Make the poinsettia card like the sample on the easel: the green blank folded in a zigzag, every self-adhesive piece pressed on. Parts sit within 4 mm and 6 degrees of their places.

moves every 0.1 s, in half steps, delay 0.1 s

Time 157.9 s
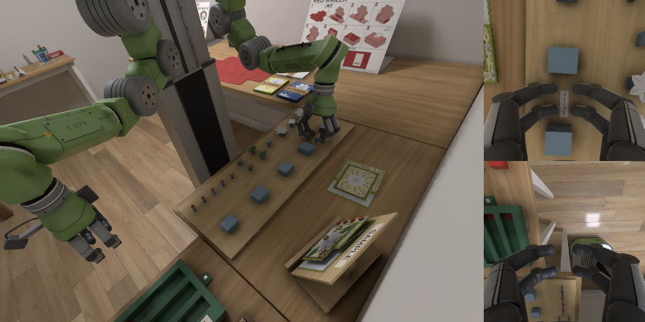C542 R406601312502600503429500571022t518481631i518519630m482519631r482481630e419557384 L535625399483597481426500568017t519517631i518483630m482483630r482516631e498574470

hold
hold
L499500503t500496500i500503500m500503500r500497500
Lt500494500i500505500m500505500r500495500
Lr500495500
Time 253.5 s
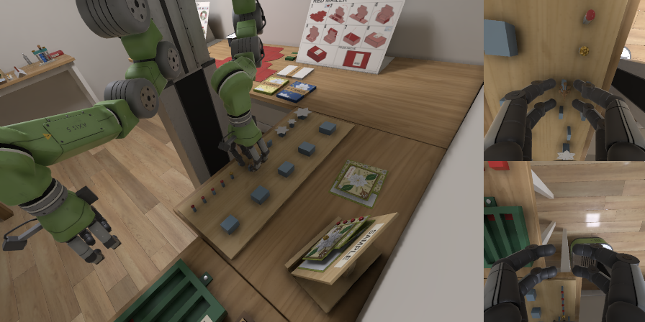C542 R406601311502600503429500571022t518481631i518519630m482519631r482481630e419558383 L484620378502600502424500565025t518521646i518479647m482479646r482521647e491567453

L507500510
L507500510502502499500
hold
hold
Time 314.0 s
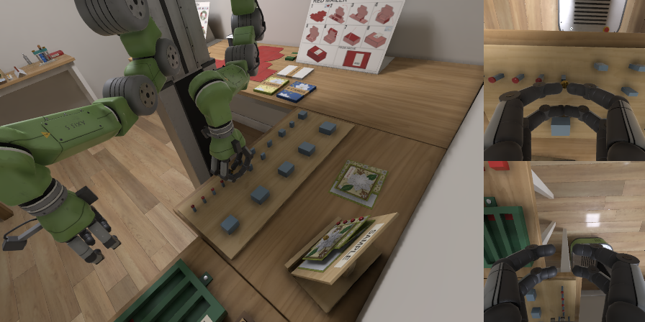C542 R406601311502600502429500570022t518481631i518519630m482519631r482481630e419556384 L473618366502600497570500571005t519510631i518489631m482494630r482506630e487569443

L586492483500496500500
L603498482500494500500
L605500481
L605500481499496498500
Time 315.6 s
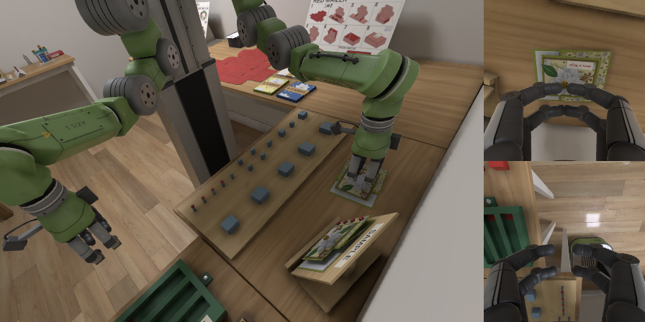C542 R406602311502600502429500571022t518481631i518519630m482519631r482481630e419556384 L556618349502600498561500579005t519510631i518489631m482494630r482506630e520558421

hold
L499498503
hold
L499500503
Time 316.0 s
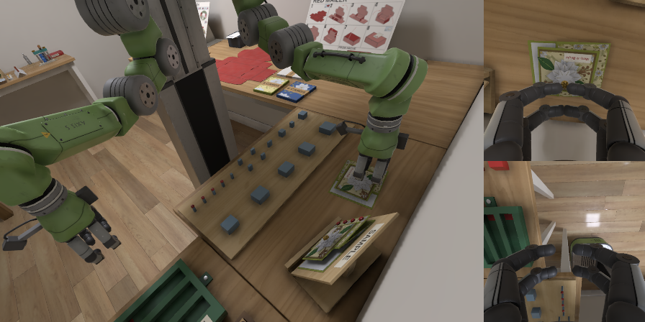C542 R406601311503600503429500571022t518481631i518519630m482519631r482481630e419556384 L558618349503600498561500579005t519510631i518489631m482494630r482506630e522557420

L500512500
L502522499
L503524501
L501524502
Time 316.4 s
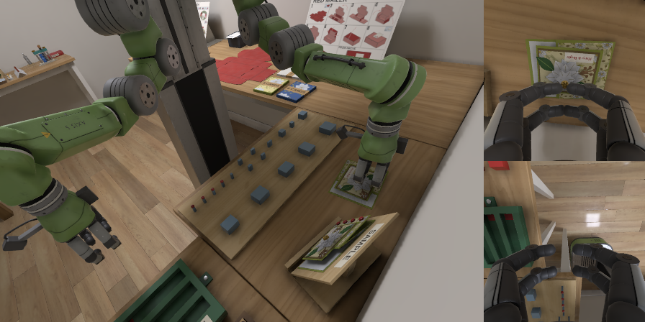C542 R406601311502600503429500571022t518481631i518519630m482519631r482481630e419556384 L558621348503600498561500579005t519510631i518489631m482494630r482506630e522557419

L499520503
L499516503t500496497i500505498m500504498r500496498
L499508503t500499499i500502499m500501499r500499499
Lt500501500i500499500m500499500r500501500
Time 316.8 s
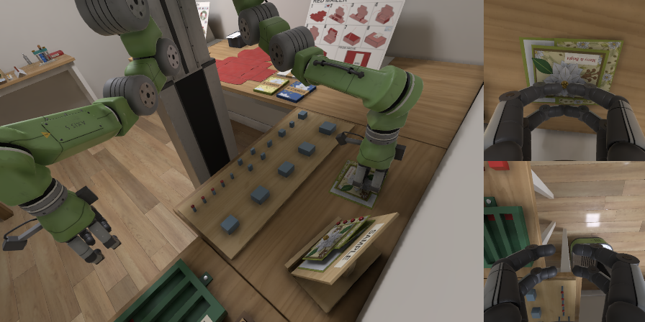C542 R406601311502600502429500571022t518481631i518519630m482519631r482481630e419556384 L558625348503600498561500579005t519510630i518489631m482494630r482506630e522558419

Lt500502500
Lt500503500i500497500m500498500r500502500
L499502503t500503501m500497500r500503500
Lt500506501i500493501m500493500r500507500
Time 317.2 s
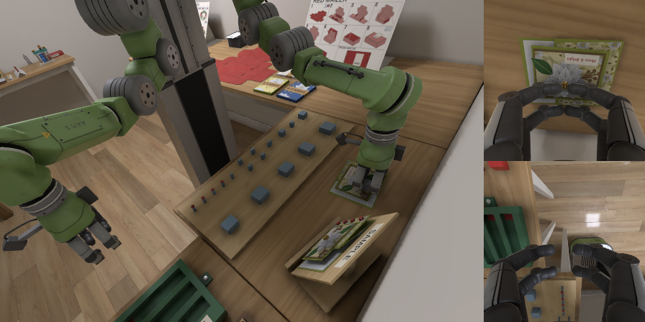C542 R406602311502600503429500571022t518481631i518519630m482519631r482481630e419556384 L558625348503600498561500579007t519512630i518489630m482492630r482508630e522558419

Li500490501m500491500r500509500
Li500493501m500493501
Lt500502500i500498500m500495501r500505501
Li500501500
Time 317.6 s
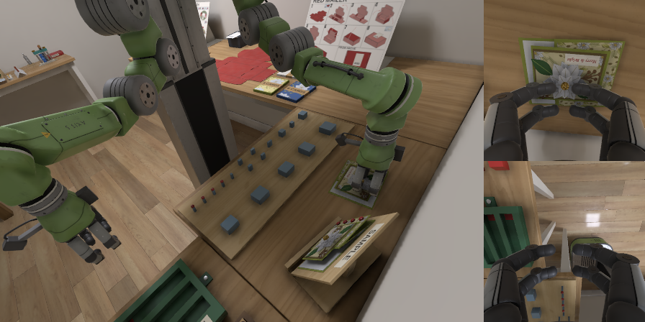C542 R406601311502600503429500571022t518481631i518519630m482519631r482481630e419556384 L558626348503600498561500579020t519517631i518481631m482484630r482516630e522559419

Li500502500
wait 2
L499494503
L499490503
L502488504
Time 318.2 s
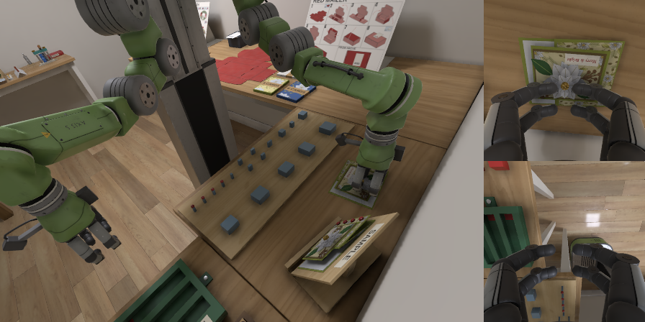C542 R406601311502600503429500571022t518481631i518519630m482519631r482481630e419556384 L558625348503600498561500579019t519518631i518483631m482483631r482518631e522559419

L502488504
hold
L499496503
Lt500497500i500503500m500503500r500497500
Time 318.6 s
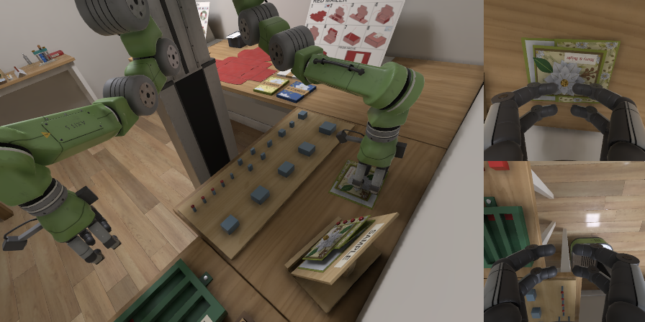C542 R406601311502600503429500571022t518481631i518519630m482519631r482481630e419556384 L558623348503600498561500579019t519518631i518483631m482483631r482518631e522558419

Lt500495500i500505500m500505500r500495500
Lt500495500i500505500m500505500r500495500
Lt500496500i500505500m500505500r500495500
Lt500497500i500505500m500505500r500495500
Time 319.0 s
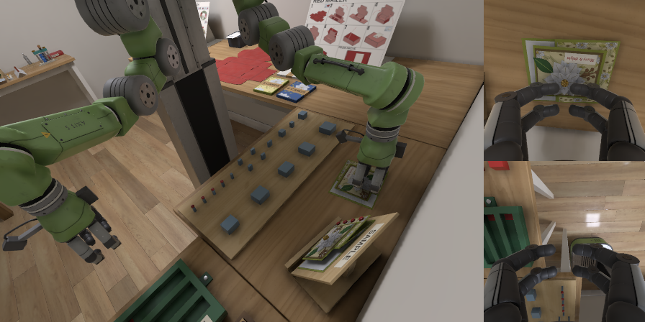C542 R406602311502600503429500571022t518481631i518519630m482519631r482481630e419556384 L558623348503600498561500579011t519514631i518486631m482486631r482514631e522558419

Lt500497500i500505500m500505500r500495500
Lt500496500i500505500m500505500r500495500
Lt500496500i500505500m500505500r500495500
Lt500496500i500504500m500504500r500496500
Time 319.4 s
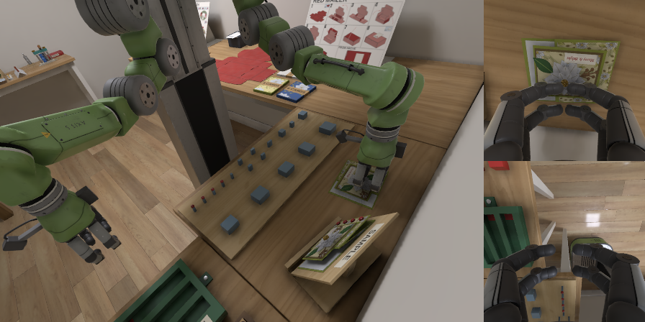C542 R406601311502600503429500571022t518481631i518519630m482519631r482481630e419556384 L558623348503600498561500579002t519510631i518492631m482492631r482508631e522558419

Lt500496500
Lt500499499i500503498m500504498r500496498
Lt500498498i500505497m500505497r500495497
Lt500498498
hold
L499500503
L499508503
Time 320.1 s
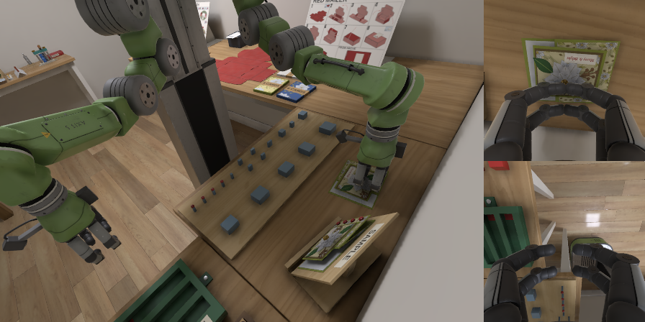C542 R406601311502600503429500571022t518481631i518519630m482519631r482481630e419556384 L558623348503600498561500579000t519507631i518495631m482494631r482506631e522558419

L499514503
L498514505
L496518506t500496498i500507497m500508496r500492496
Li500507497
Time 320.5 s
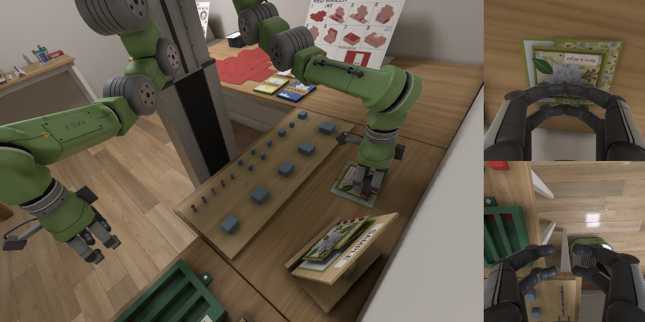C542 R406601311503600502429500571022t518481631i518519630m482519631r482481630e419556384 L558625348503600497561500579000t519507630i518495630m482494631r482506631e522558419

hold
hold
L498508505e498510501
L500502504e498508501
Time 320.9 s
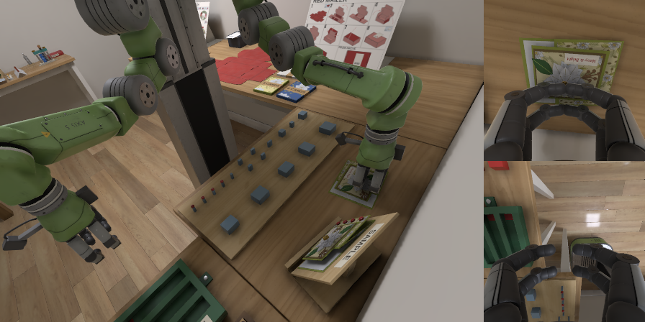C542 R406601311503600502429500570022t518481631i518519630m482519631r482481630e419556384 L558625348503600497561501579000t519507629i518495629m482494631r482506631e522558419

L500496504e500502500
L502488504
L499474503t500500499i500502498m500503497r500497497
L490460503499502498500t500506500i500493500m500495499r500505499
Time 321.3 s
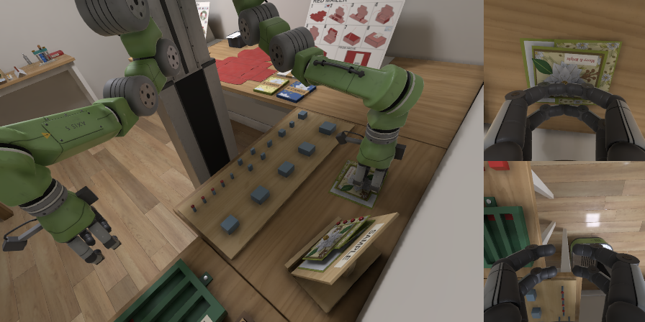C542 R406602311502600503429500571022t518481631i518519630m482519631r482481630e419556384 L558624348502600498561500579000t519507630i518495630m482494631r482506631e522559419

L456462506499512498500t500510500i500488500m500489499r500511499
L423474512500522500500i500488501m500489500r500511500
L402486514500526500500
L395494513500528500500
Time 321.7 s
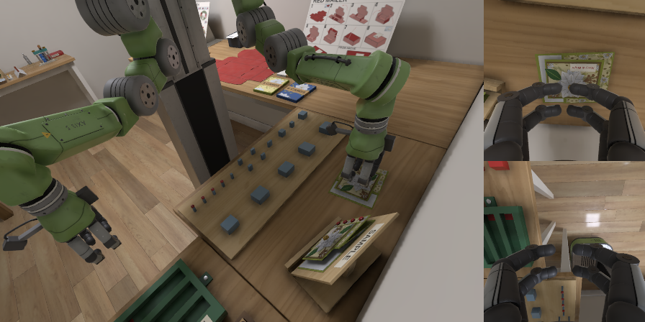C542 R406601311502600503429500571022t518481631i518519630m482519631r482481630e419556384 L549617349503600497568500574013t519515630i518486630m482486630r482514630e517560422

L391498515500530500500e450526525
L391498515500530500500e452524524
L393498514501530502500e455518523
L393498514499530503500e459512521
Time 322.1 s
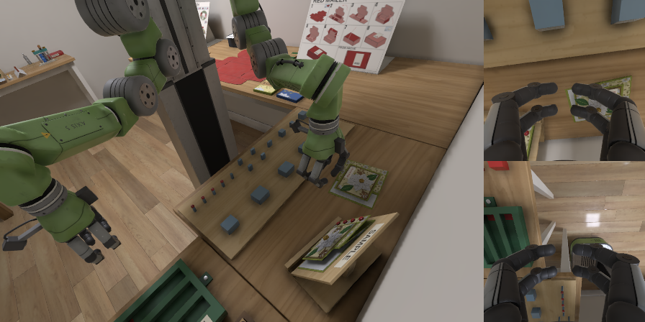C542 R406601311502600503429500571022t518481631i518519630m482519631r482481630e419556384 L526616352503600496582500558018t519517630i518483631m482483631r482517631e506566429

L393498514500528500500e458512519
L393498514500528500500
L393498514499530503500
L393496514499530503500
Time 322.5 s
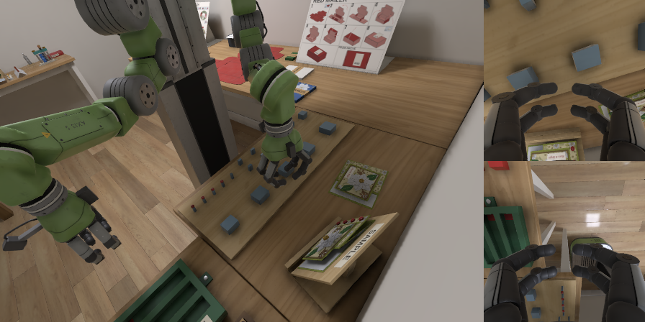C542 R406602311502600503429500570022t518481631i518519630m482519631r482481630e419556384 L503616354503600495592500539018t519517630i518483631m482483631r482517631e497568433

L393496514500530500500
L395496513500528500500
L395498513498528501500
L401498512498526501500
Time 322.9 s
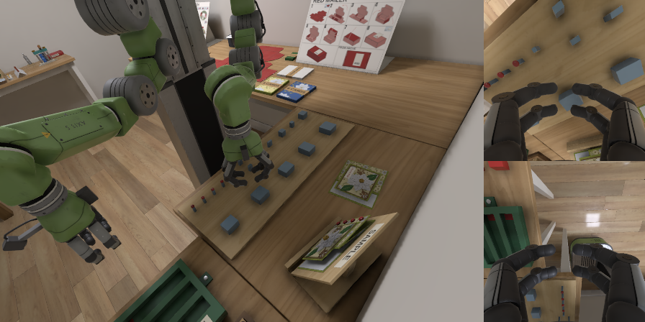C542 R406601311502600503429500571022t518481631i518519630m482519631r482481630e419556384 L480615357502600494598500518018t519517630i518483631m482483631r482517631e489569435

L420498511500522500500
L446498509501516502500
L474498506
hold
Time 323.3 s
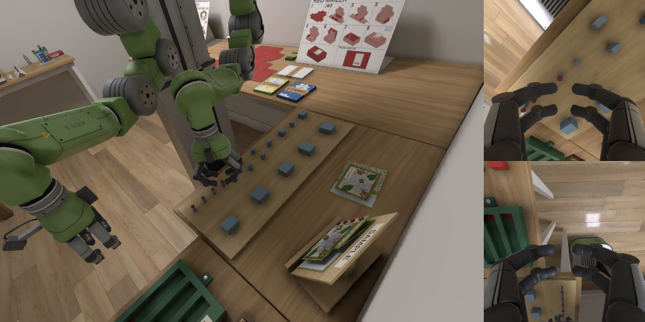C542 R406602311502600503429500571022t518481631i518519630m482519631r482481630e419556384 L463615358501600493600499501018t519517630i518483631m482483631r482517631e483568436

hold
hold
L500512500
L500526500
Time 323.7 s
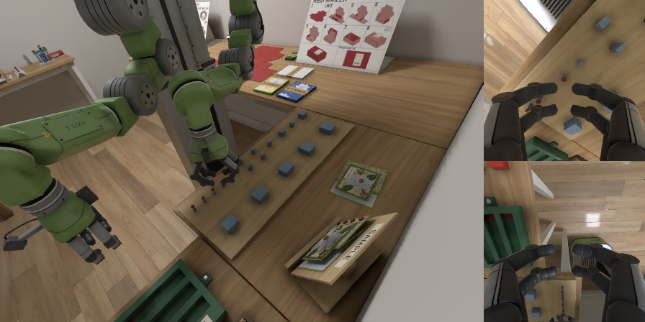C542 R406601311502600503429500571022t518481631i518519630m482519631r482481630e419556384 L462615359500600493600500501018t519517630i518483631m482483631r482517631e482568436

L500530500
L501526502
L501514502
L499504503
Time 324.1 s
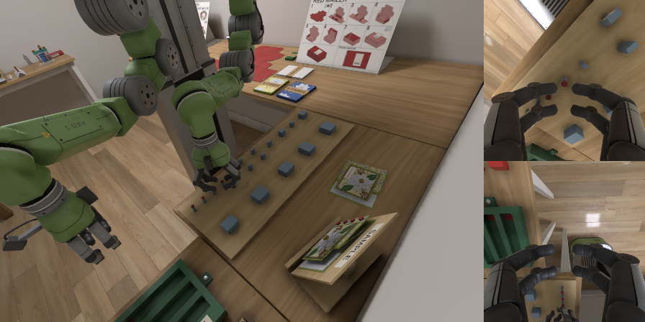C542 R406602311502600503429500571022t518481631i518519630m482519631r482481630e419556384 L462621358500600494600500501018t519517630i518483631m482483631r482517631e482570436

hold
hold
Lt500496500i500503500m500503500r500497500
Lt500494500i500505500m500505500r500495500
Li500505500
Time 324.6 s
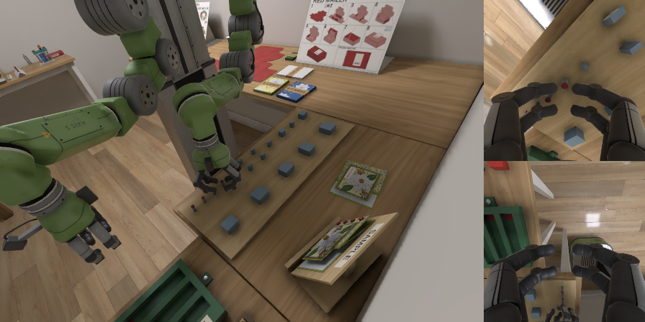C542 R406601311502600503429500571022t518481631i518519630m482519631r482481630e419556384 L462622358500600493600500501017t519517630i518483631m482483631r482517631e483571436

Lt500496500i500505500m500505500r500495500
Lt500497500i500505500m500505500r500495500
Li500505500m500505500r500495500
Lt500497500i500506500m500505500r500495500
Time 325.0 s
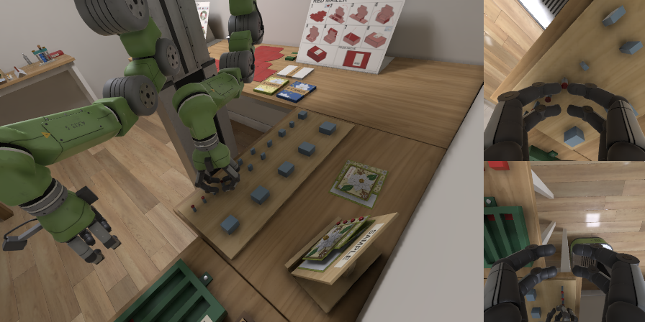C542 R406601311502600503429500571022t518481631i518519630m482519631r482481630e419556384 L462622358500600493600500501006t519511630i518489631m482489631r482511631e483571436

Lt500502500i500501499m500505500r500495500
Lt500500499i500503498m500501499r500499499
Lt500497497i500506496m500503497r500497497
Lm500504497r500496497
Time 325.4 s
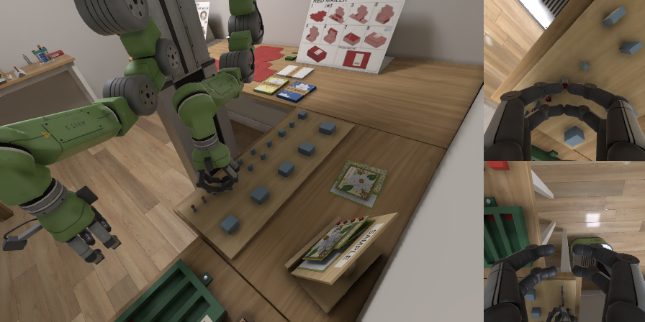C542 R406602311502600503429500571022t518481631i518519630m482519631r482481630e419556384 L461622358500600493600500501005t519511631i518490631m482493631r482507631e482571436

Lt500496498i500507496m500505497r500495497
Li500508496
hold
Lt500496498
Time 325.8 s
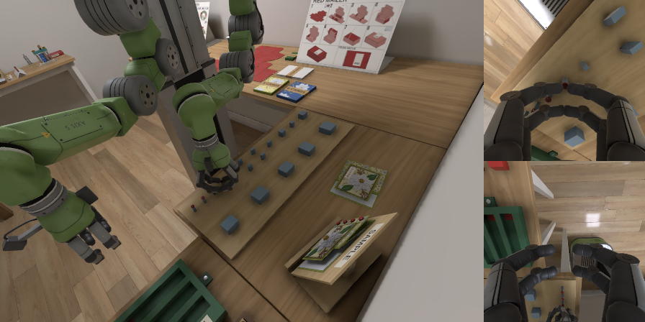C542 R406601311502600503429500571022t518481631i518519630m482519631r482481630e419556384 L462622358500600493600500501004t519510630i518490631m482494629r482506629e482571436

hold
L502498504
L502496504
L501492502
L501490502
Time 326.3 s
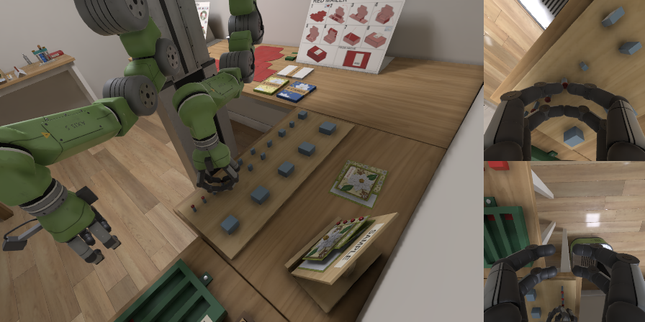C542 R406602311502600503429500571022t518481631i518519630m482519631r482481630e419556384 L462621358500600493600500501004t519511631i518490631m482494629r482506629e483571436

L508480503
L521472503
L552480501
L585492500499498498500
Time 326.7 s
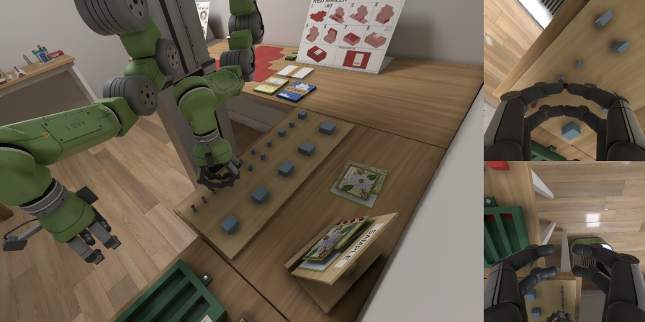C542 R406602311503600503429500571022t518481631i518519630m482519631r482481630e419556384 L464618358500600493600500501004t519511631i518491631m482494629r482506629e483569436

L602498498500496500500
L606500498500496500500
Re499498498 L606500498e535512498
L605500499499496498500
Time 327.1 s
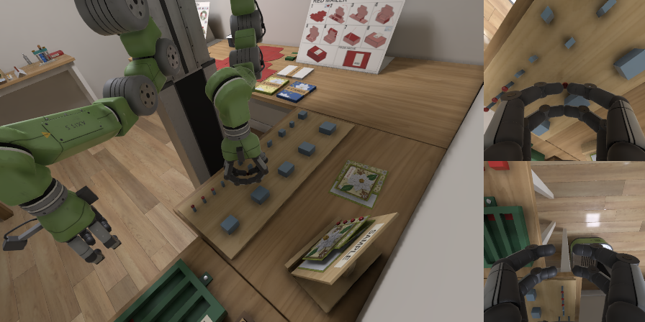C542 R406601311502600503429500571022t518481631i518519630m482519631r482481630e419556384 L484617357500600493600501503004t519511631i518491631m482494629r482506629e491570437

L605498499
L605498499499496498500
L606500500
L605500499499496498500
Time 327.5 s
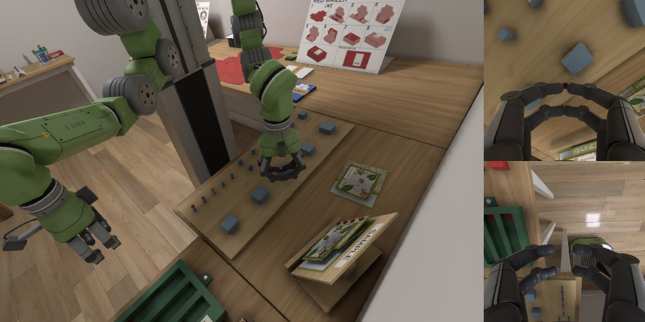C542 R406601311503600502429500570022t518481631i518519630m482519631r482481630e419556384 L507617356500600493600500505004t519511631i518491631m482494629r482506629e499571436

L605500499499496498500
L605500499499496498500
L605500499499496498500
L605498499
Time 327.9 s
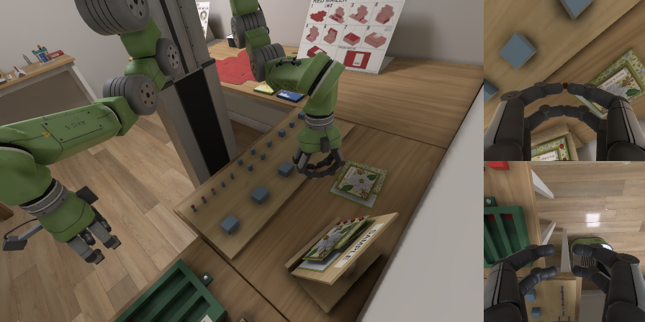C542 R406601311503600502429500571022t518481631i518519630m482519631r482481630e419556384 L530617356500600493600500508004t519511631i518491631m482494629r482506629e507570433

L605498499499496498500
L605498499
L604498497499496498500
L597498498
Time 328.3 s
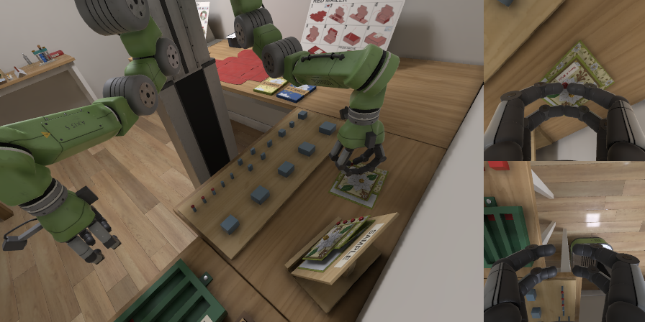C542 R406601311503600502429500571022t518481631i518519630m482519631r482481630e419556384 L553618355500600493599500510004t519511631i518491631m482494629r482506629e518566428

L576498500499498498500
L552498501499498498500
L526498503
hold
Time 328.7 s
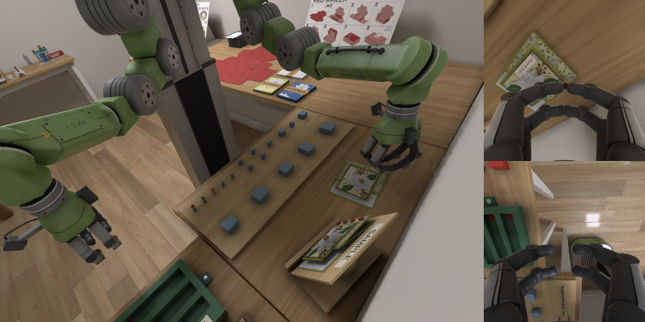C542 R406602311502600502429500571022t518481631i518519630m482519631r482481630e419556384 L570618354501600493599500512004t519511631i518491631m482494629r482506629e528560423

hold
hold
L499514503
L499530503
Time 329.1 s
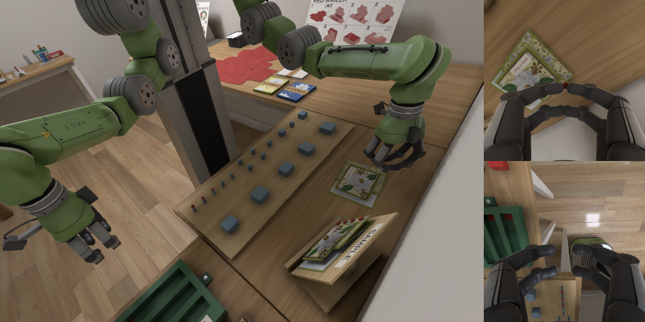C542 R406601311503600502429500571022t518481631i518519630m482519631r482481630e419556384 L571618354501600493599500512004t519511631i518491631m482494629r482506629e528560423

L499534503
L499530503
L499526503
L499520503i500506497m500503498r500497498
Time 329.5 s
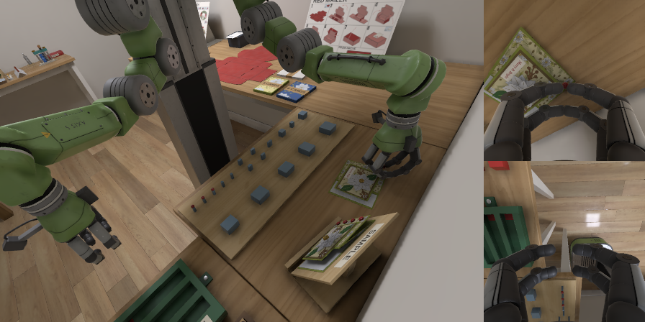C542 R406602311502600503429500571022t518481631i518519630m482519631r482481630e419556384 L571624354501600493599500512004t519511631i518491631m482494629r482506629e528562423

Lt500499499i500502499m500501499r500499499
L499502503t500501500i500499500m500499500r500501500
Lt500502500m500499500r500501500
Lt500503500i500497500m500498500r500502500
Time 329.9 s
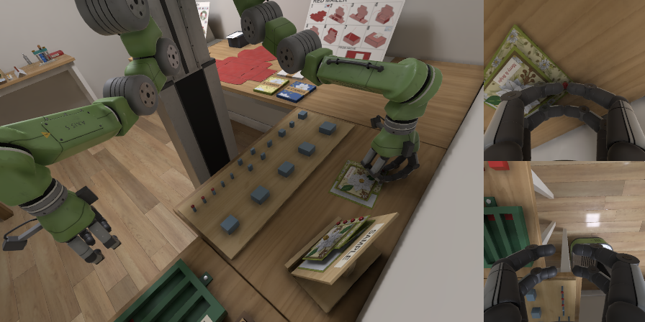C542 R406601311502600503429500571022t518481631i518519630m482519631r482481630e419556384 L571627354501600493599500512004t519511631i518491631m482493629r482507629e528563424

Lt500506500i500494500m500493500r500507500
Li500494500m500492501r500508501
Lt500503500m500493501r500507501
hold
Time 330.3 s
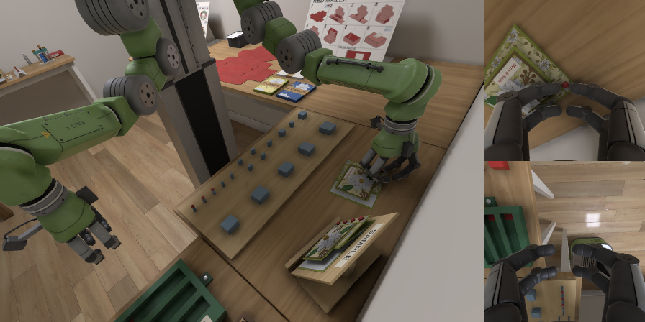C542 R406602311502600503429500571022t518481631i518519630m482519631r482481630e419556384 L571627354501600493599500512014t519516631i518486631m482488630r482512630e528563424

Li500499500
Lm500499500r500501500
Lm500499500
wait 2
L501496502
L501494502
L502492504
